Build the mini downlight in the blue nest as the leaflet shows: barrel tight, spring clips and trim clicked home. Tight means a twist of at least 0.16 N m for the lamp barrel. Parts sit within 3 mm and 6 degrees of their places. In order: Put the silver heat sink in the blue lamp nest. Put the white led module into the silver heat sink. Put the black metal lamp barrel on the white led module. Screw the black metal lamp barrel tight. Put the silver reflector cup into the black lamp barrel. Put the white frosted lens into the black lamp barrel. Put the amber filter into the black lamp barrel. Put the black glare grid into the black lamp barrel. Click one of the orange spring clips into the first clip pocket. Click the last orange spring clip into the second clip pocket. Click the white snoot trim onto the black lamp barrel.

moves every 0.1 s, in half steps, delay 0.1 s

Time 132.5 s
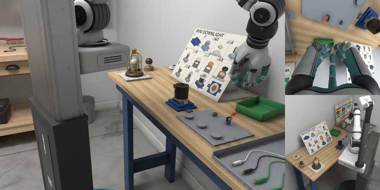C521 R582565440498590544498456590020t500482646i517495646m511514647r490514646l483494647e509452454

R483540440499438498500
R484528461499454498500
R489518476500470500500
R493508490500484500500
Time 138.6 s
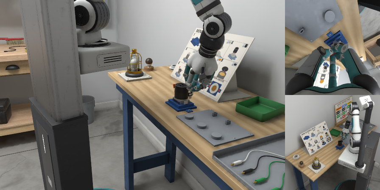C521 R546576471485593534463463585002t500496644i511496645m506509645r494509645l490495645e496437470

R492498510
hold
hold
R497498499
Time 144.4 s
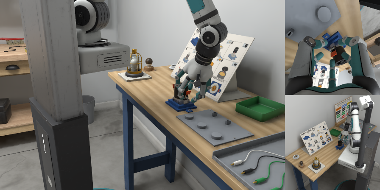C521 R545583473482592535464461585064t500463647i538488646m524532646r474534646l463488647e501440469

R498498501i499501500m502504500
R501490497m499500500r500502501
R502482495i499500500m498498500r501500501
R503472492r502499501
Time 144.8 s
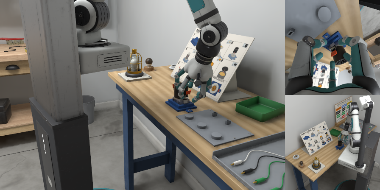C521 R545581472482592535464461585069t500462647i537488646m525534646r472538647l463488647e500440469

R504464498r503497500
R503458521497500499500r503496500
R500454548495500498500m499499500r503495500
R497454580495500498500m499498500r503495500
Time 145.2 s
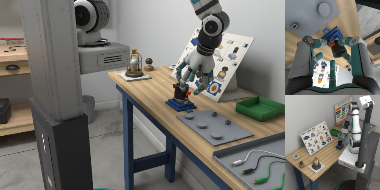C521 R546572476483593533464463586064t500462647i537488646m524533646r476534647l463488647e494435473

R494458606495500498500
R492466621494500496500
R490472626496500495500
R488476627496500495500
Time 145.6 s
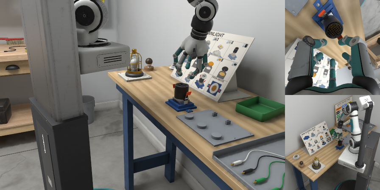C521 R545565501485595528463469587060t500462647i537488646m523531646r478531647l463488647e485430485

R486480628494500496500
R484486628494500496500
R483490629497500497500
R481496630497500497500
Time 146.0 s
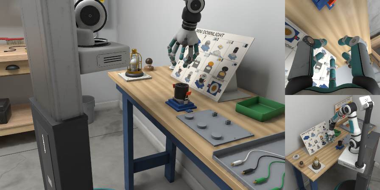C521 R542562529488597523462474589060t500462647i537488646m523531646r478531647l463488647e481429494

R480502628494500496500
R478506629494500496500
R478510629494500496500
R479516626494500496500
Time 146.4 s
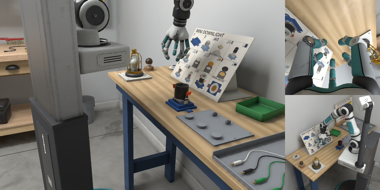C521 R537563557491598517461481590060t500462647i537488646m523531646r478531647l463488647e482431505

R481522626494500496500
R485526626494500496500
R489528624494498496500
R497532623495498494500
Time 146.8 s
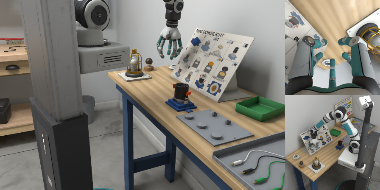C521 R534569585493599510460488591060t500462647i537488646m523531646r478531647l463488647e486439522

R508536622495500494500
R522538620494500496500
R536540616494500496500
R547540606496500495500
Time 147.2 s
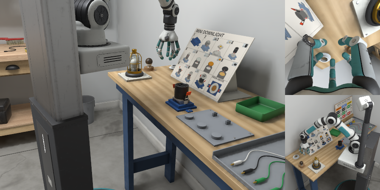C521 R538577611497600504459495591060t500462647i537488646m523531646r478531647l463488647e491455540

R553536595496500495500
R551532578497500497500
R547530564498500496500
R537524542498500496500
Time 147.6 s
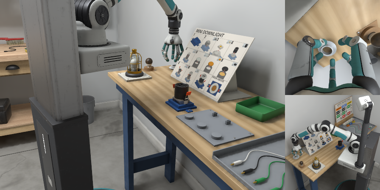C521 R549585629499600501459499591060t500462647i537488646m523531646r478531647l463488647e497477552

R524518524
R511508510
hold
R501498497
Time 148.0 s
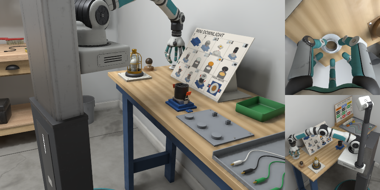C521 R552587633500600500459500591060t500462647i537488646m523531646r478531647l463488647e499485555

hold
hold
R502508495
R506520493
R506526493
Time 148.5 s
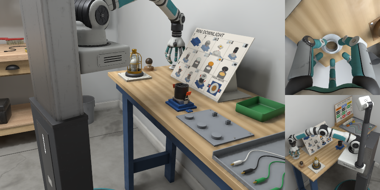C521 R553590633500600500459500591060t500462647i537488646m523531646r478531647l463488647e500486555

R504524494
R500520496
R499514498499500498500
R499506498
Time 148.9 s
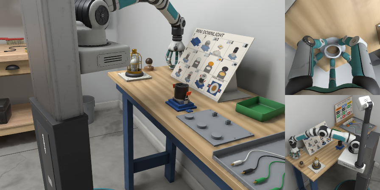C521 R553595632500600500459500591060t500462647i537488646m523531646r478531647l463488647e500489556

R498502496500500500500
R500500496
hold
Rt500501500r501499500l501500500
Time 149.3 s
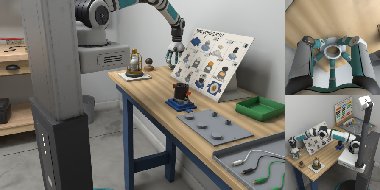C521 R553595632500600500459500591060t500462647i537488646m523531646r478531647l464488647e500490556

Rt500505500i496501500m498497500r502496500l504501500
Rr503496500l505501500
Rt500505500i496501500m497497500r503495500l505501500
Rt500505500i496501500m497497500r503496500l505502500
Rt500503500i496501500m497497500r503495500l505502500
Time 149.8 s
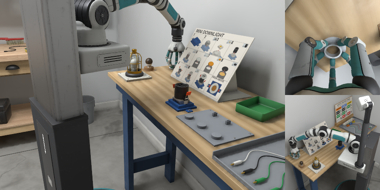C521 R553595632500600500459500591052t500467647i533489646m520528646r480528647l468489647e500490556

Rt500500499i501500500m498497500l505502500
Rm498497501r503495500l505502500
Rt500499500m501501500r504495500l501500500
Rr504495499
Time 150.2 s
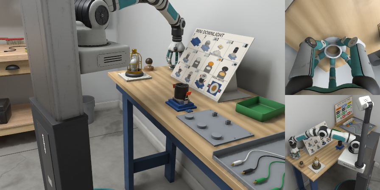C521 R553595633500600500459500591048t500467646i534489647m519526647r482525648l473491647e500490556

Rr504494499
Rr504494499
Rt500504499i496501499m497496499r503495498l505502498
Rt500508497i489503497m493491497r506491495l511504496
Rt500512495i484505494m490487494r509487492l515505493
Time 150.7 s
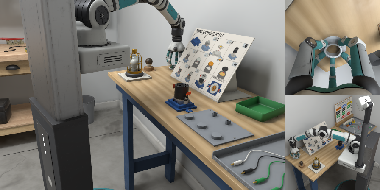C521 R553595633500600500459500591045t500467647i534489647m519526646r485522647l474491646e500490556

Rt500512495i484505494r509487492
hold
Rt500511496
Rm493489495
R498498496l514504494
R498488496
R498476496
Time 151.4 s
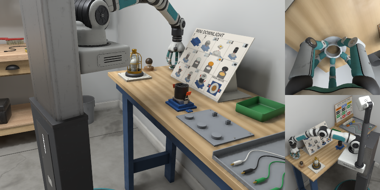C521 R553595632500600499459501591043t500468646i533490646m518525646r485521646l475492646e500489556

R491460486
R481448473
R467444452
R451446428
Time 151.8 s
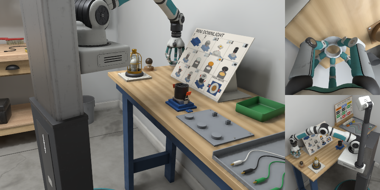C521 R549585627500600500459500591043t500468646i533490646m518525646r485521646l475492646e497476552

R447448408
R447454395
R453462385
R463466381
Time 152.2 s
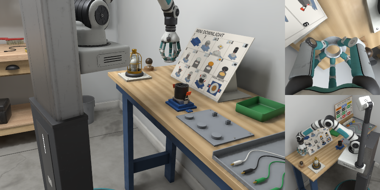C521 R538576605501600500459500591043t500468646i533490646m518525646r485521646l475492646e490452538

R474470377
R485474372i484504494m493488494r509488494
R493478371
R500480372
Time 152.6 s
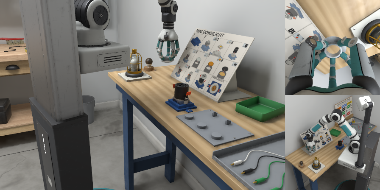C521 R534571579500600500459500591043t500468646i533489646m518524646r485521646l475492646e484438522

R508482373
R511486371
R513488371
R513490371
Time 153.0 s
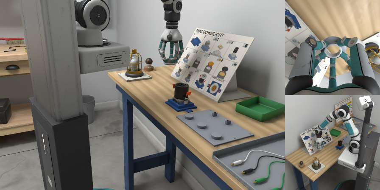C521 R536568551500600500459500591043t500468646i533489646m518524646r485521646l475492646e480431508

R513492371
R511492371
R509494371
R508496369r508488494l514503494
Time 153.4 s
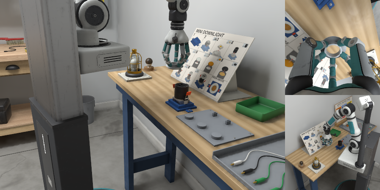C521 R538566524500600501459499591043t500468646i533489646m518524646r485521646l475492646e476428496

R506496370
R505498372
R503502382
R501506398
